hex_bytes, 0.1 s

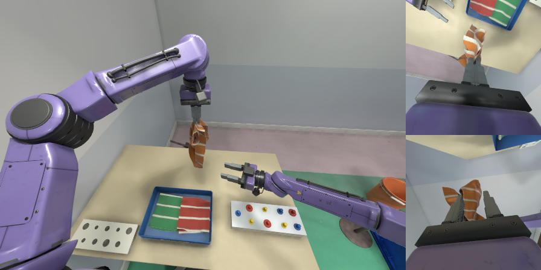R 99 522 316, -90 20 39, -38 4 -92, 45. L -23 306 402, 0 100 -1, -100 0 -4, 3. Base. Head 3 44. Camera 1535, 0 70 72, 100 0 0

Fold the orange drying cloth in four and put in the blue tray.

8068107F880780881185E7FE7FF8067FE7FF7B1FDA800800800800800
